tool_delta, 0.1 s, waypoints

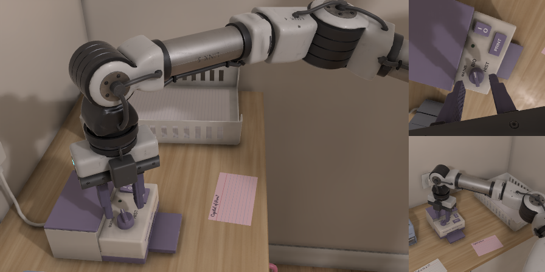R -124 467 446, -1 100 0, 90 1 44, 37. Camera 567, 0 60 80, 100 0 0

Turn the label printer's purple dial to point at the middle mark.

R500499421500500499533
